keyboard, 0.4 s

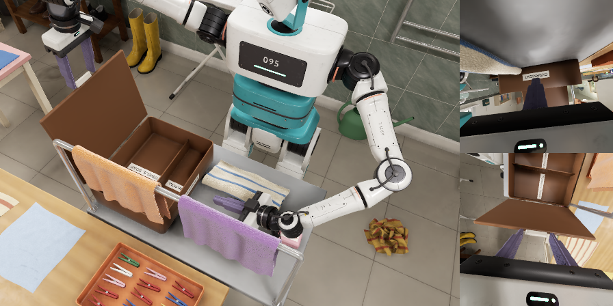R -394 672 777, -11 99 5, -44 0 -90, 70. L -1 990 565, -78 37 50, -53 0 -85, 0. Base. Camera 1066, 3 79 61, 100 -4 0

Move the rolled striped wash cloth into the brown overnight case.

R> d1 r5 s1 z10
